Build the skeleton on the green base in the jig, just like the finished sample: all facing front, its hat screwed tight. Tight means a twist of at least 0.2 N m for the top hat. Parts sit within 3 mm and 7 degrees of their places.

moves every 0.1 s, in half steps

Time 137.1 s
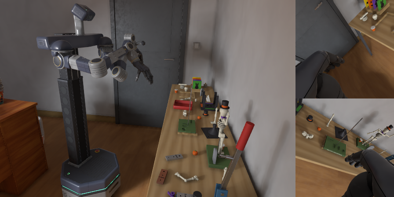C521 R492593583500600500589500454096t515488623i521606624m504606625r487607622l472604602e428560531 L481581669503600492458494409096t515512623i521394624m504394625r487393622l472396602e447586605

R498498501 L498498501
Rm500498500
Ri498500500m500481499r500489501l500498501
Ri496500500m500456485r500458494l502476507
Ri495500500m502446462r502437467l506446496
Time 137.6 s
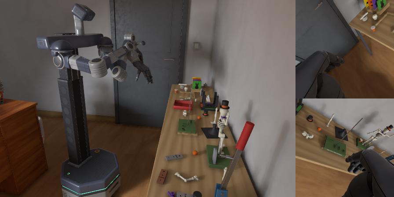C521 R492593583500600500589500454085t515488623i518605624m504570616r487574619l473587608e428560531 L481581669503600493458494409096t515512623i521394624m504394625r487393622l472396602e447586605

Rm502461457r503451448l507440468
Ri498500500m502484471l505464455
Rl501491466
Rm500499494l500501485
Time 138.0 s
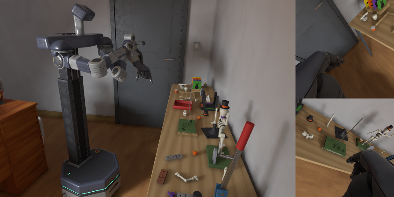C521 R492593583500600500589500454072t515488623i515605624m506543579r490539571l479538563e428560531 L481581669503600493458494409096t515512623i521394624m504394625r487393622l472396602e447586605

Rm500500495r500501495
Rl500500497 B502500501
B507498503
B514497507
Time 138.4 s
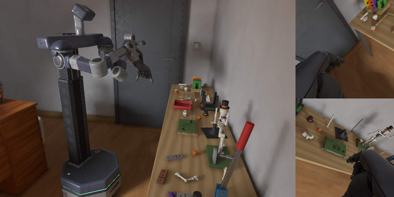C521 R493593583500600500589500454072t515488623i515606624m506544574r490540566l478539560e429560530 L481581668503600492459494409096t515512623i521394624m504394625r487393622l472396602e448586604

R501502497 B522495510
B529494513
B535492516
B540492518
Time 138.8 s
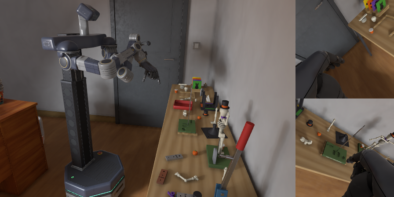C521 R507593579500600500591500458072t515488623i515606624m506544574r490540566l478539559e442560524 L491581664503600493463494407096t515512623i521394624m504394625r487393622l472396602e459586599

B545491520
B548490522
L498500501 B551489524
B554489525
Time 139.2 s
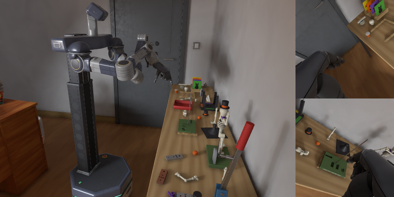C521 R527593575500600500594500465072t515488623i515606624m506544574r490540566l478539559e466560516 L505581658503600493470494405096t515512623i521394624m504394625r487393622l472396602e477586592

B555489525
B555489525
B554489525
B553490524
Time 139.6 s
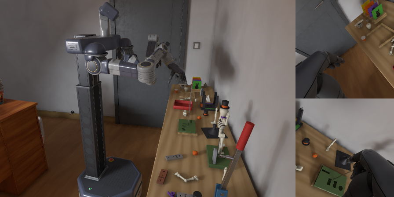C521 R550593572500600500596500472072t515488623i515606624m506544574r490540566l478539559e494560508 L523581653504600493477494403096t515512623i521394624m504394625r487393622l472396602e500586585

B550490523
B547490521
B542491519
B537492517
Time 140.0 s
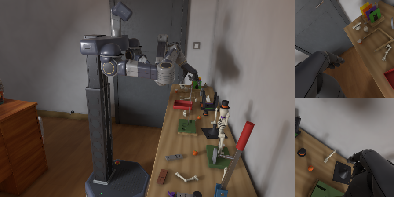C521 R570593570500600500598500478072t515488623i515606624m506544574r490540566l478539559e519560503 L537581650504600494483494402096t515512623i521394624m504394625r487393622l472396602e519586580

B531493515
B525495512
B519496508
B512498505
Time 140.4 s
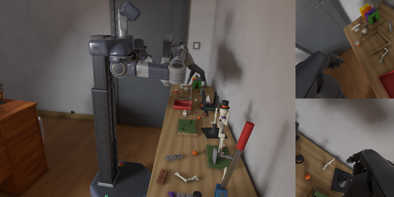C521 R580593570500600500598500481072t515488623i515606624m506544574r490540566l478539559e533560502 L544581649504600494487494401096t515512623i521394624m504394625r487393622l472396602e530586578

hold
hold
hold
hold
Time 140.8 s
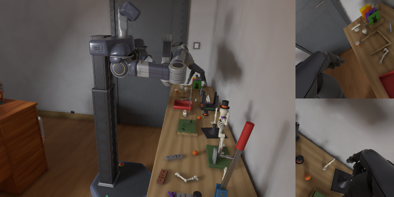C521 R579593571500600500598500482072t515488623i515606624m506544574r490540566l478539559e534560502 L544581649505600493487494401096t515512623i521394624m504394625r487393622l472396602e531586578

hold
hold
hold
hold
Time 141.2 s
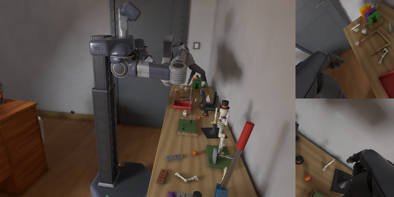C521 R580593571500600500598500482072t515488623i515606624m506544574r490540566l478539559e534560502 L545581649504600494487494401096t515512623i521394624m504394625r487393622l472396602e531586578

hold
R510514493508498498500t500508502i500492502
R526534484519496498500t500512502i500489502
R535548475528494498500t500511501i500487501
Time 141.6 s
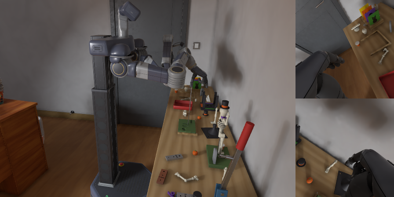C521 R584598569500600509599501484058t515497625i515596626m506543574r490540566l478539559e533564498 L544581649505600493487494401096t515512623i521394624m504394625r487393622l472396602e531586578

R540554473531494497500t500510500i500489500
R543556474533494496500t500509499i500490499e461566449
R543558474533494496500t500510500i500489500e458564457
R543560474531494497500t500511500i500488500e456566467
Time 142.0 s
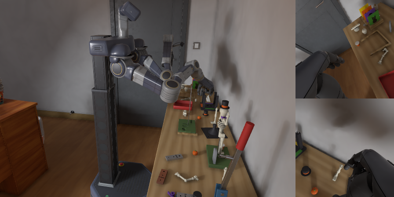C521 R594611564501594534599503489038t515509625i515581625m506543574r490540566l478539559e524579487 L544581649505600494487494401096t515512623i521394624m504394625r487393622l472396602e531586578

R546560475531492497500t500511500i500488500e460564479 L498500501
R546560475533492496500t500509500i500493500e461560487
R546560475534494498500t500509500i500495500
R546562475534494498500t500502499i500495499
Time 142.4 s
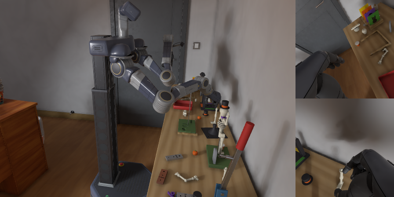C521 R605624559500583556600503496022t515521625i516571626m506543574r490540566l478539559e516592484 L544581649505600494487494401096t515512623i521394624m504394625r487393622l472396602e531586578

R546564475533494496500t501514496i502481495m500500498r500501498l501501498
R544562476531494495500t500502500i500498500m500500501r500501500l501500500
R541558479527496496500t501513498i501491498m500500499r500500499l500500499
R530548484521496497500t499496502i498509502m500500501r500500501l500500501
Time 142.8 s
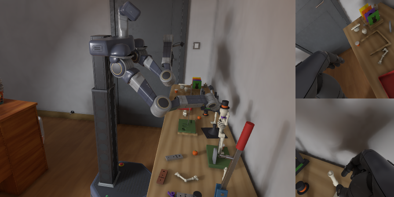C521 R614637555499568573600501500006t516531623i517561623m506543573r490540565l479539558e514601491 L544581649505600494487494401096t515512623i521394624m504394625r487393622l472396602e531586578

R522536490514496498500t499496501
R511518495508498498500
hold
hold
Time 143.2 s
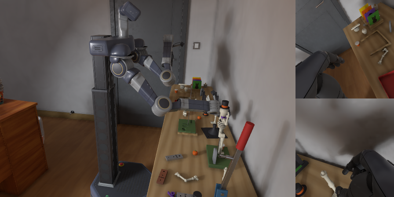C521 R617641554499564577600500501017t515525624i515569625m506543574r490541566l479539559e515603496 L544581649505600494487494401096t515512623i521394624m504394625r487393622l472396602e531586578

hold
hold
hold
R496496502
R495496503
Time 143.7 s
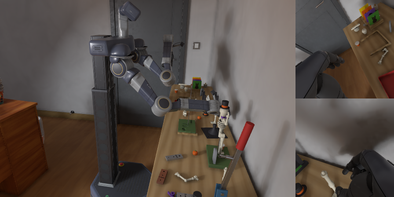C521 R617640554499564577600500501017t515525624i515569625m506543574r490541566l479539559e515603495 L544581649505600494487494401096t515512623i521394624m504394625r487393622l472396602e531586578

hold
hold
hold
R499510518
R500522533
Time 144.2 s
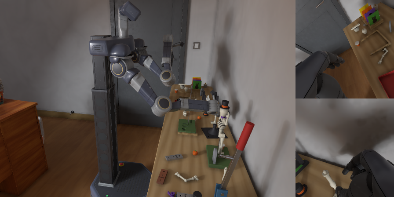C521 R616642556499564577600500502017t515525624i515569625m506543574r490541566l479539559e515603496 L544581649505600494487494401096t515512623i521394624m504394625r487393622l472396602e531586578

R498524534
R499518527
R498514521
R497512517
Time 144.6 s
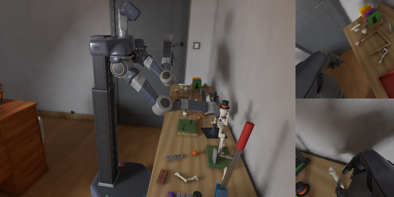C521 R617647562499564577600500501017t515525624i515569625m506543574r490541566l479539559e516604501 L544581649505600494487494401096t515512623i521394624m504394625r487393622l472396602e531586578

hold
R497500503
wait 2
R498498501t500505500i500496500
R499500503
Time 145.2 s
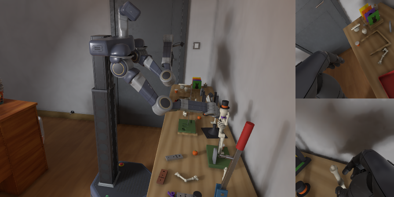C521 R617647563499564577600500501016t515526624i515569625m506543574r490541566l479539559e516604502 L544581649505600494487494401096t515512623i521394624m504394625r487393622l472396602e531586578

Rt500505500i500495500
Rt500504500i500495500
Rt500504500i500495500
Rt500504500i501495500
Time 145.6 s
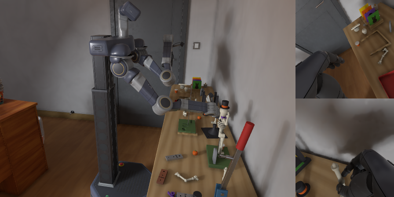C521 R617648563499564577600500501007t515532624i515562625m506543574r490541566l479539559e517604502 L544581649505600494487494401096t515512623i521394624m504394625r487393622l472396602e531586578

Rt500504500i501495500
Rt500504500i501495500
Rt500501499i500498499
R497494499t500506498i500495498m500500499r500500499l500500499
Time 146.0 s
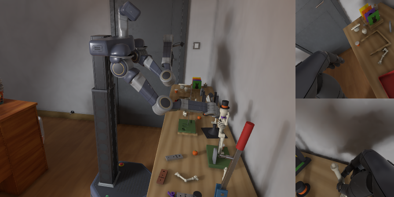C521 R617648563499564577600500501003t515533625i516559626m506543574r490541566l479539559e517604502 L544581649505600494487494401096t515512623i521394624m504394625r487393622l472396602e531586578

R496474500t501508497i501493497m500500497r500500497l500500497e501492484
R490456498l501500497e497490470
R471452489m500500497r500500497e480498456
R450458481i501493498m500500497r500500497l501501498e462508447
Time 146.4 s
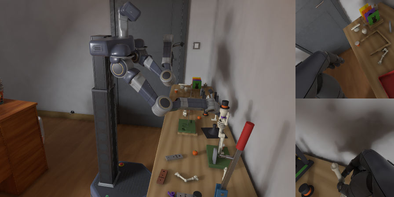C521 R614640562499564576600500501002t515534624i516558625m506544571r490540563l479539556e515604496 L545581649505600494487494401096t515512623i521394624m504394625r487393622l472396602e531586578

R438464476500502500500t501508498m500500497l500500498e451514446
R436466476m500500497r500500497l500500498e450516453
R445472481m500500497l500500498e458514466
R460480485m500500497r500500497l500501498e470510478
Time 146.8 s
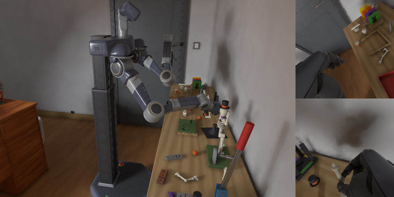C521 R602633557500564576600500500002t515535624i516558625m506544567r491540560l479540554e504607485 L544581649505600494487494401096t515512623i521394624m504394625r487393622l472396602e531586578

R478490495e484504490
Rm500500497r499501498l500501498e497500497
hold
R498498501
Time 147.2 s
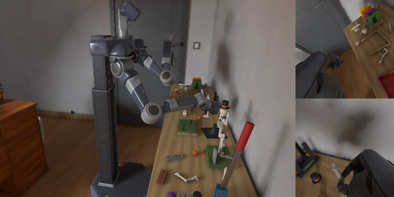C521 R599632556500564577600500500002t515535624i516558625m506544564r490541557l478541551e502608484 L544581649505600494487494401096t515512623i521394624m504394625r487393622l472396602e531587578

R493498499502500499500m500501499r500501499l500501499
R472504487506500499500
R449510475510502502500
R444510473511502504500
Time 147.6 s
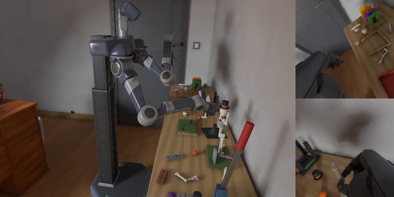C521 R594633553500561579600501499002t515535624i516558625m506545563r490542556l478542551e495612483 L545581649505600494487494401096t515512623i521394624m504394625r487393622l472396602e531586578

R453508480511500504500
R473504490
Re494498496
R500500500500500500500
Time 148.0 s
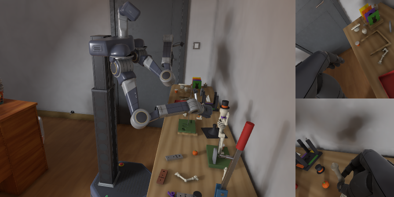C521 R587634550499557582600502499002t515535624i516558625m506545563r490542556l478542551e488615483 L544581649505600494487494401096t515512623i521394624m504394625r487393622l472396602e531586578

hold
hold
B496498501
B491496502
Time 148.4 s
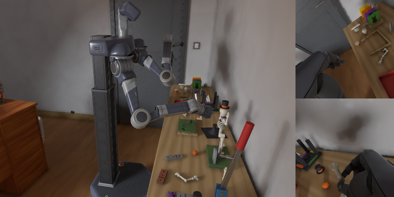C521 R587635550499557582600502499002t515535624i516558625m506545563r490542556l478542551e487615482 L544581649504600494487494401096t515512623i521394624m504394625r487393622l472396602e530586578

B491495502
hold
hold
hold
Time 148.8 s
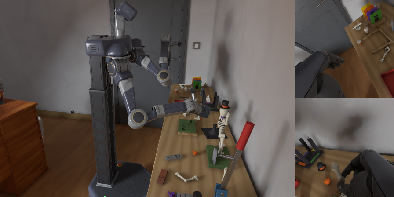C521 R584634549499557582600502500002t515535624i516558625m506545563r490542556l478542551e485615482 L540580648505600494487494401096t515512623i521394624m504394625r487393622l472396602e528587577

hold
hold
hold
hold
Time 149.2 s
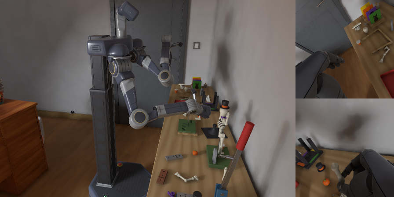C521 R585634550499557582600502500002t515535624i516558625m506545563r490542556l478542551e485615482 L541581648505600494487494401096t515512623i521394624m504394625r487393622l472396602e528586577

hold
hold
hold
R477506480505500502500
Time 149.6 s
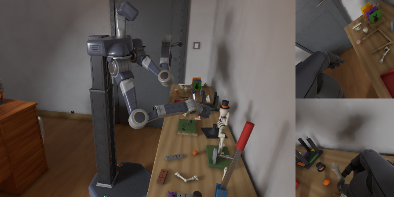C521 R585634550499557582600502500002t515535624i516558625m506545563r490542556l478542551e485615482 L541581648505600494487494401096t515512623i521394624m504394625r487393622l472396602e528587577

R453512455511502504500
R435516444515504504500
R426518448515502504500
R428512473515500504500e428528531
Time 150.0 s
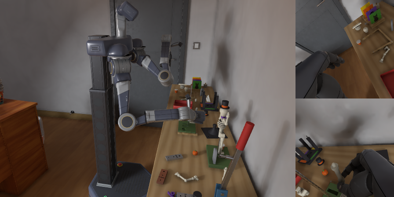C521 R572638539500549587600505497002t515535624i516558625m506545563r490542556l478542551e469622486 L541581648505600494487494401096t515512623i521394624m504394625r487393622l472396602e528586577

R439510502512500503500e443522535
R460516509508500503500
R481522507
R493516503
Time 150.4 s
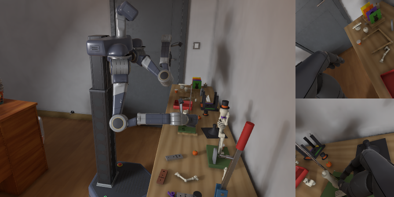C521 R563641539499543590600507497000t516540623i517553624m506545563r490542556l478542551e460626493 L541581648505600494487494401096t515512623i521394624m504394625r487393622l472396602e528587577

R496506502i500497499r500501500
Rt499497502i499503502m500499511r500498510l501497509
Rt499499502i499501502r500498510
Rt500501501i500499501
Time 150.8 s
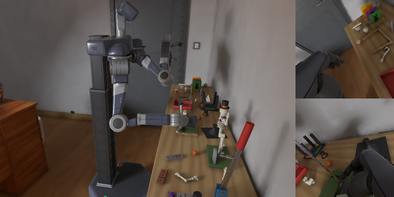C521 R563642539499543590600507498000t515539624i516555625m507543572r490540564l479539558e459626493 L541581648505600494487494401096t515512623i521394624m504394625r487393622l472396602e528587577

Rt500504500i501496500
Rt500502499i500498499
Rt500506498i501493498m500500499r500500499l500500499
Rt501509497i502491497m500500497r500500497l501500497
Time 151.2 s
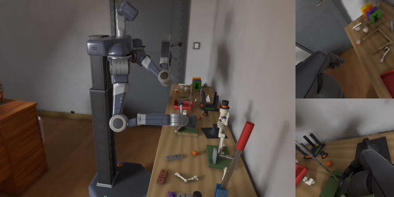C521 R563642539499543590600507498000t515541624i516553625m506544574r490540566l479539559e460626493 L541581648505600494487494401096t515512623i521394624m504394625r487393622l472396602e528587577

R496500502498498496500t500507498i501493498r500500498l501500498
R496500500497492488500t500499499i500501499m500500499
R495498498495488480500t500488500i498512500m500500502r500500502l500500501
R495498498492484473500t500484501i498517500m500500503l500500502
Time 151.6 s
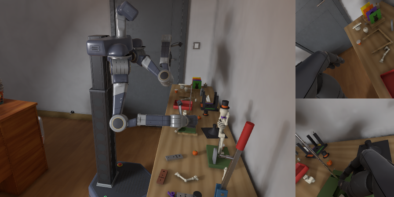C521 R562642539498545589600499503000t515538623i516555625m506544572r490540564l479539558e460626493 L541581648505600494487494401096t515512623i521394624m504394625r487393622l472396602e528587577

R493500499491480471500t500486501r500500502
R493500499490480469500l500500501
R493498499490480469500
R491498500490480469500
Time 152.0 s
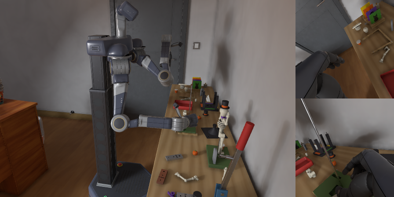C521 R561642538496552585596477519017t515525624i515569625m507544574r490540566l479539559e462626492 L541581648505600494487494401096t515512623i521394624m504394625r487393622l472396602e528587577

R492500497490480469500
R493500499493480470500
R492498497493480470500
R490498498490480469500e517490484
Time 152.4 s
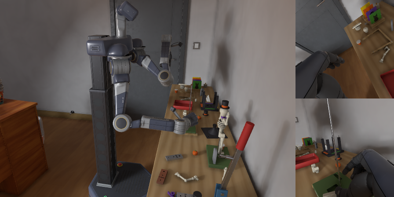C521 R560643537496559581584458535018t515524624i515569625m507544574r490540566l479539559e465625491 L541581648505600494487494401096t515512623i521394624m504394625r487393622l472396602e528587577

R491500500490480469500e516490482
R491500500490480469500
R492500497490480469500
R492500497490480469500
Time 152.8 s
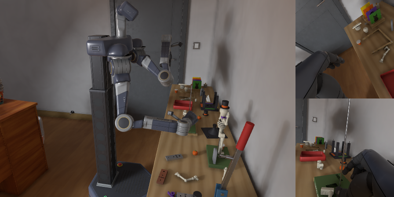C521 R558643536499565576565443550018t515524624i515569625m507544574r490540566l479539559e468623488 L541581648505600494487494401096t515512623i521394624m504394625r487393622l472396602e528587577

R490500498493480470500
R490500498491480471500
R490500498490480469500
R490500498490480469500
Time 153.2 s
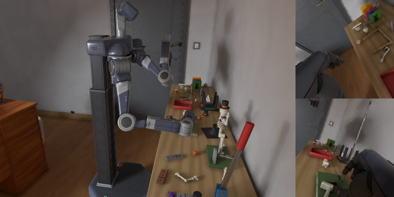C521 R557644535503570571542434563018t515524624i515569625m507544574r490540566l479539559e471622486 L541581648505600494487494401096t515512623i521394624m504394625r487393622l472396602e528587577

R489500496491480471500
R489500496491480471500e514488487
R488502497492480468500e511490486
R488502497490480469500
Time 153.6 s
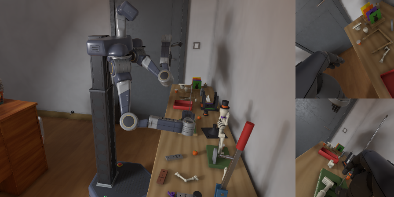C521 R555644534510573567516432572018t515524624i515569625m507544574r490540566l479539559e474620484 L541581648505600494487494401096t515512623i521394624m504394625r487393622l472396602e528587577

R488502497491480471500
R487502495491480471500
R486504493490480469500
R487502495490480469500
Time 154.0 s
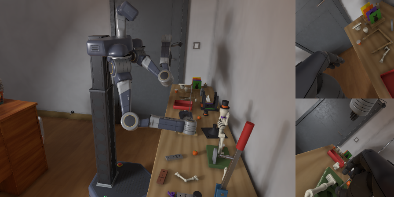C521 R553645533517575564489437577018t515524624i515569625m507544574r490540566l479539559e475619483 L541581648505600494487494401096t515512623i521394624m504394625r487393622l472396602e528586577

R487502495491480471500
R484504494491480471500
R485504496490480469500e502492490
R487502495490480469500e501490488
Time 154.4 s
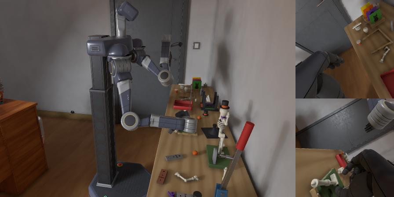C521 R550646531525574562463448577018t515524624i515569625m507544574r490540566l479539559e476618481 L541581648505600494487494401096t515512623i521394624m504394625r487393622l472396602e528586577

R486502493491480471500e500494491
R486504493491480471500e499496494
R487504495490480469500e497496495
R487502495492480468500e495496494
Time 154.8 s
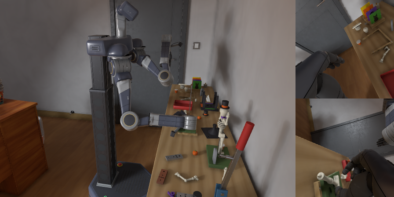C521 R548647530533572561441465573018t515524624i515569625m507544574r490540566l479539559e475617480 L541581648505600494487494401096t515512623i521394624m504394625r487393622l472396602e528586577

R486504493491480471500
R486504493491480471500
R486504493491480471500
R487504495492482473500
